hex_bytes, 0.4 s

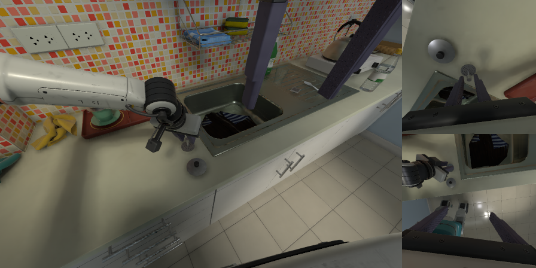R 140 117 202, 0 100 0, 98 0 20, 128. L -49 387 352, 12 90 41, -96 0 28, 30. Base. Head -12 46. Camera 432, 0 72 70, 100 0 0

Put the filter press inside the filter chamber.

800800800800800800000800800800800800800D21800800800800800
